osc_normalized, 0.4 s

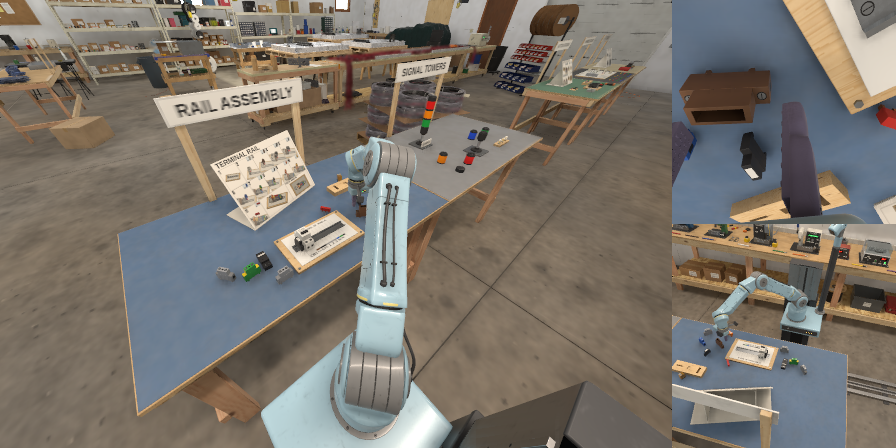R 540 -398 956, -1 1 -100, 36 93 0, 62. Base. Camera 5 132 1523, 58 -46 -67, -62 -78 0

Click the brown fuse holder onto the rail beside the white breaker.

[0.008, -0.125, -0.073, 0.004, -0.006, -0.236, -0.71, 0.000, 0.000, 0.000]
